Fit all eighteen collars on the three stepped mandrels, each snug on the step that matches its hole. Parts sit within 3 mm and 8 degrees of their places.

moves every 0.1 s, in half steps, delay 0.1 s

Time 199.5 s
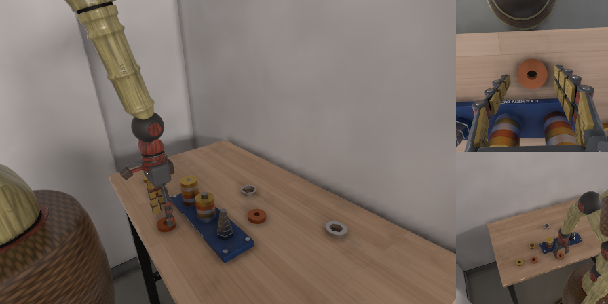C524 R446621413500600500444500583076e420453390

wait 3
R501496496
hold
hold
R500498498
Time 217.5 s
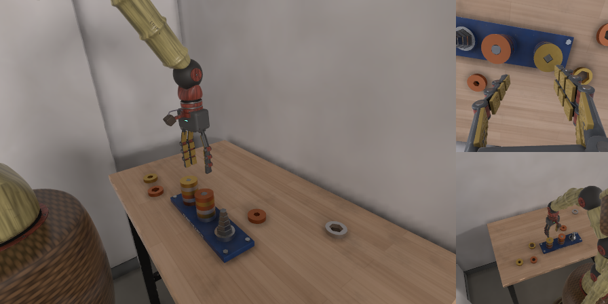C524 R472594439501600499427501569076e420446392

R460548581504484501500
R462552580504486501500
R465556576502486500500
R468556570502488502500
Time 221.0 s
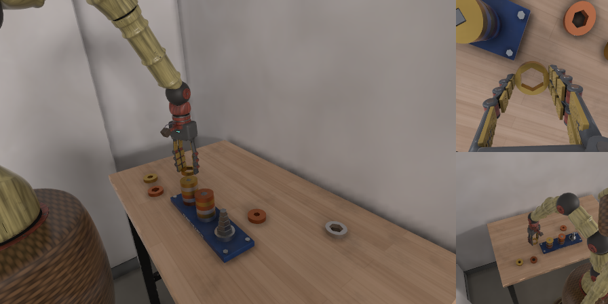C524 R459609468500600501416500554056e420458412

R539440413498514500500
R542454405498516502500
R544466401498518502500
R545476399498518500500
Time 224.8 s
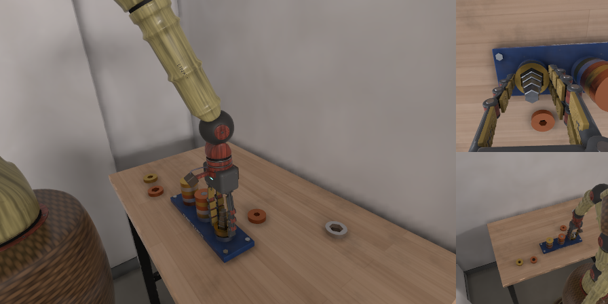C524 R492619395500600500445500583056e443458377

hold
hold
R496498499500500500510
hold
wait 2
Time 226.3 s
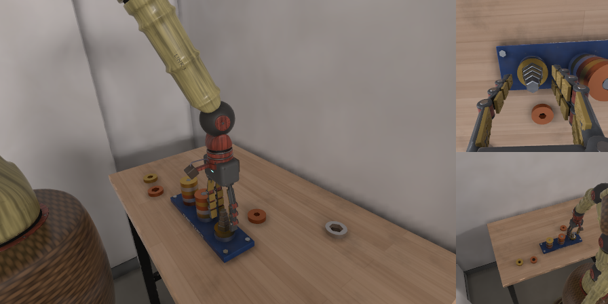C524 R493611395500600500445500583070e439454375

R568430502500498500500
R588452504500496500500
R598474504500496500500
R601496502500496500500
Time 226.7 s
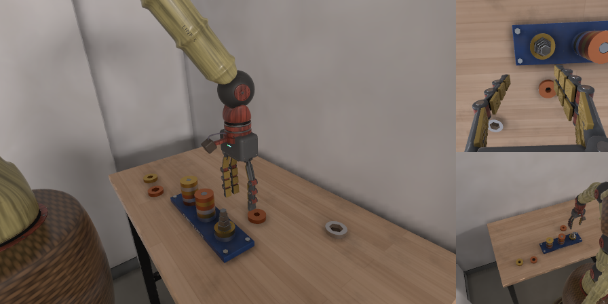C524 R507597395500600500443500582076e439451373

R599508502500496500500
R597518502500494498500
R597526502
R595532501501496496500
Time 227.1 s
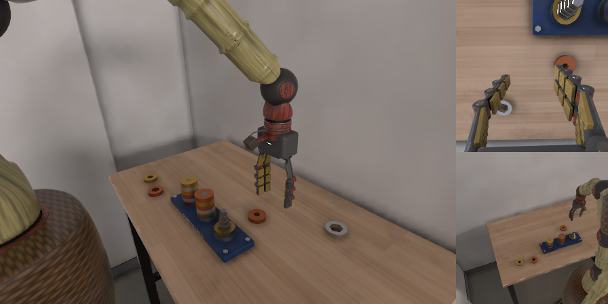C524 R530598396499600500440499580076e453461374

R593536501500494498500
R591542503498494498500
R589546502499496496500
R580546503501496496500
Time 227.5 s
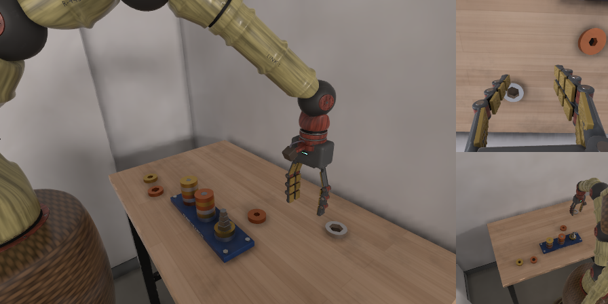C524 R551607397499600500438499578076e468477376

R572544502
R556540502
R540532500501498496500
R522520501
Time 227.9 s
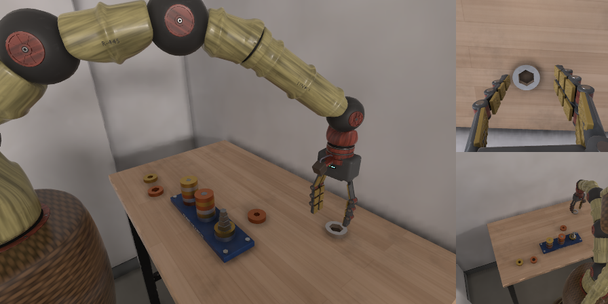C524 R567617397499600500436499577076e478495377

R508510501
R502502500500500498500
hold
hold
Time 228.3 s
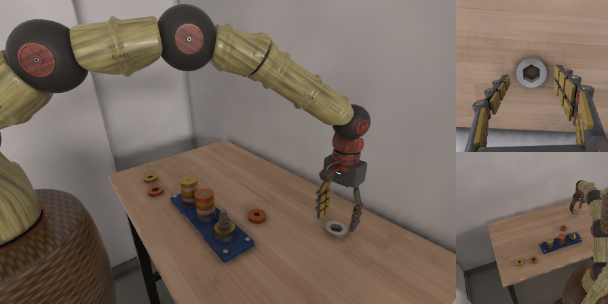C524 R571621398500600500435500576076e480500377

R496498499
hold
hold
R496494499
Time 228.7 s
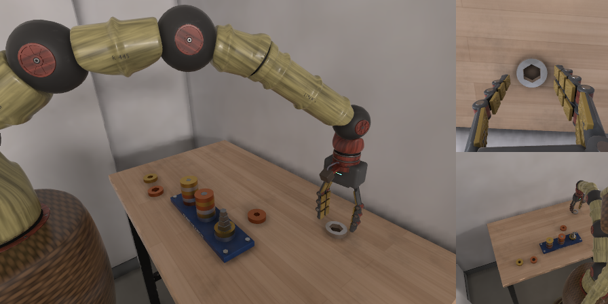C524 R571621398500600500435500576076e480500377

R494494499
hold
hold
hold
R498514500
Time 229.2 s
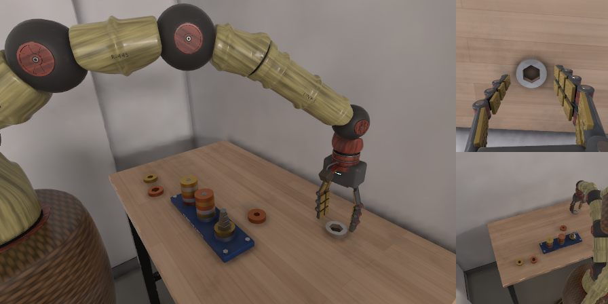C524 R571621398500600500435500576076e480500377

R496530497500500500464
R494530497
R498516500
R498504500
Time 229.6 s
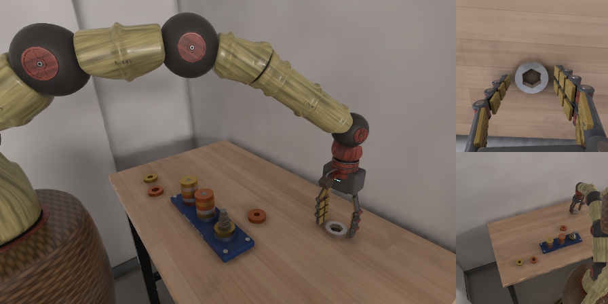C524 R570627397500600500435500576075e481504377

R494498499
hold
hold
hold
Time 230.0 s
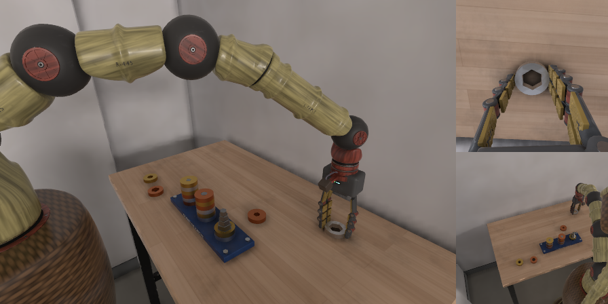C524 R570628397500600500435500576057e481504377

R484480500
R466464499
R444452498
R426452498500502500500
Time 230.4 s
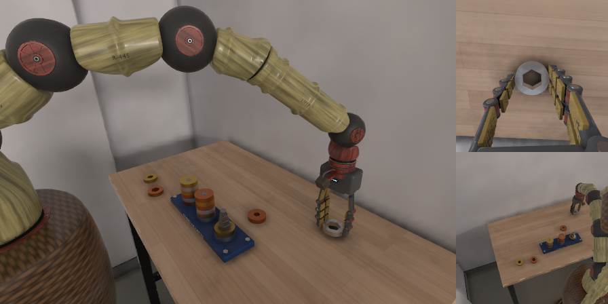C524 R568625397500600500435500576056e479499377

R415452498500504502500
R409454499500504502500
R407458499500504502500
R405458499500504502500
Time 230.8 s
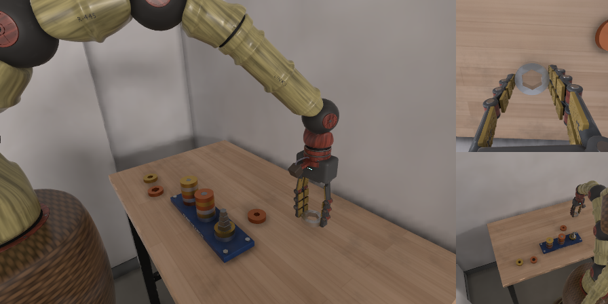C524 R550615397501600500437501578056e469480376

R404458496500504502500
R404460496500504502500
R403462498499504504500
R403464498499504504500
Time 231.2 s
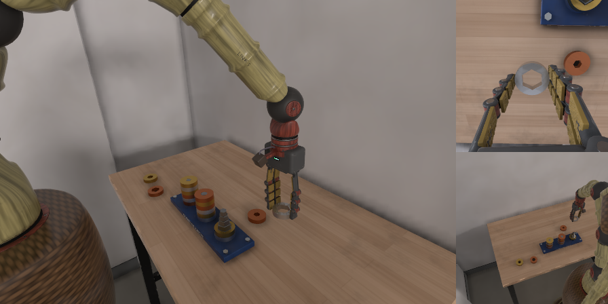C524 R530607396502600500440501580056e455465375

R401466498500506502500
R401470498
R407474499500504502500
R413480498
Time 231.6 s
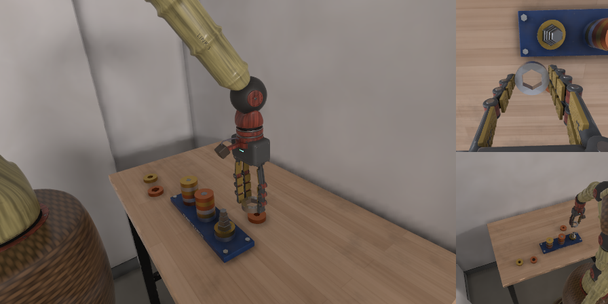C524 R509600395501600500442501582056e441453373

R430488498
R446496498500502502500
R466502499
R484504500
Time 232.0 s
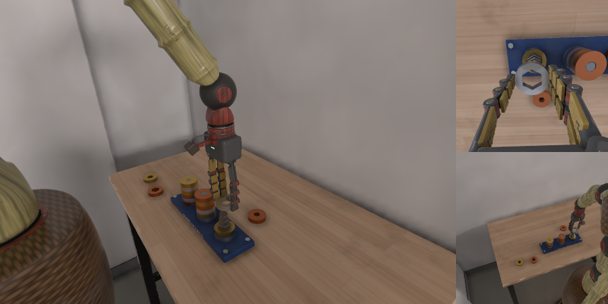C524 R494598395501600500444500583056e432447372

R494502499
hold
hold
hold
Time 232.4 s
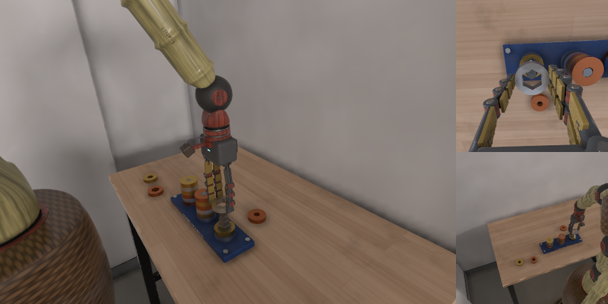C524 R492599395500600500444500583056e431447373

R496510499
R496526499
R498540500
R498544500
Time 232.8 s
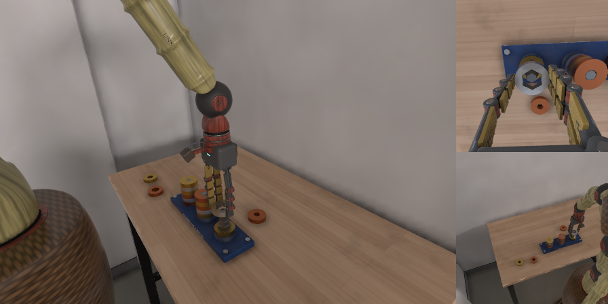C524 R492603395500600500444500583056e433449373

R496540499
R498528500
R496520499
R496514497
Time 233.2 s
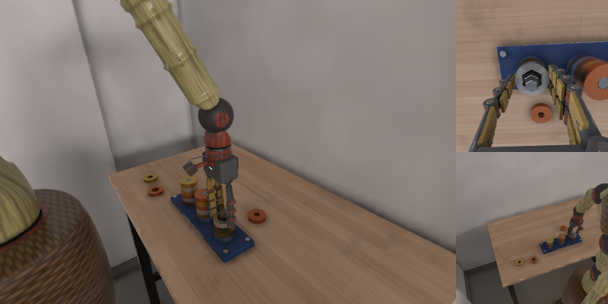C524 R492612395500600500444500583056e438454375

R498512500
R496514499
R496510499
R496504499
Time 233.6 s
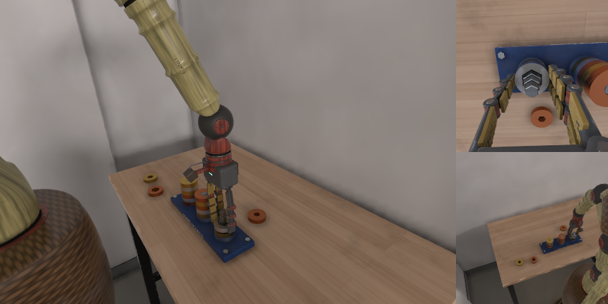C524 R492616395500600500444500583056e441456376

hold
hold
R496498499500500500510
hold
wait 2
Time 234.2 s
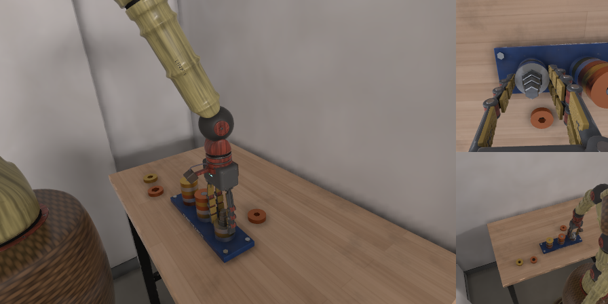C524 R492616395500600500444500583056e441457376

hold
hold
hold
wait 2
R496472501500500500510
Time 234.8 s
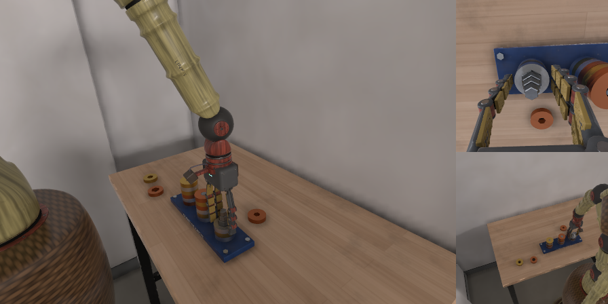C524 R492616395500600500444500583066e441457376

R493446505
R486424514
R472418524
R456422542500498500500
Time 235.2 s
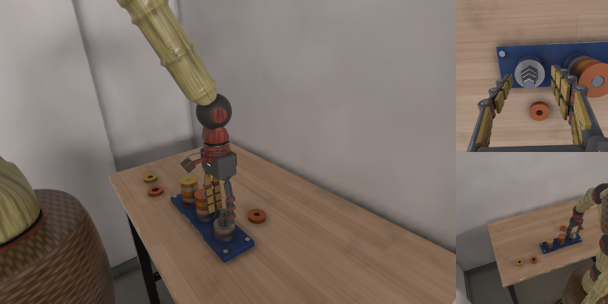C524 R490607396500600500444500583066e435451375

R441432558
R432452569500496502500
R425468576500494502500
R422484580500494502500
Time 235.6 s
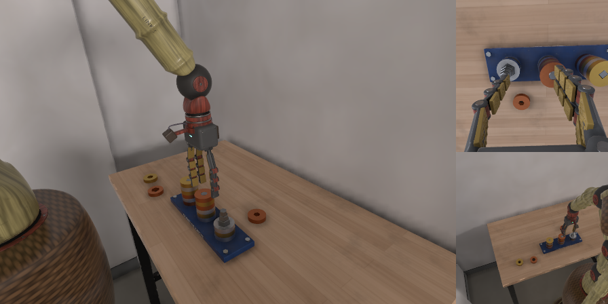C524 R479593408501600500442501582076e421442376

R420496580502494500500
R420508578502494500500
R420516578502494502500
R422524578502494502500
